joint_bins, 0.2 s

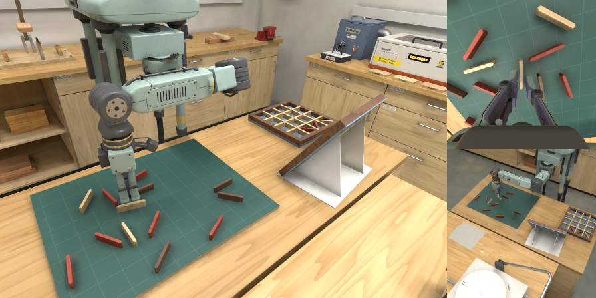R joints -16 108 85 104 -109 -90 15, 602 -299 69, 0 0 -100, -97 25 0, 15. Torso joints 617. Base. Camera 1146 -441 548, -65 53 -55, 61 79 4

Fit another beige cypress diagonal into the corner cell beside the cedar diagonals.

128 124 132 130 133 131 127 33 128 128 128 128
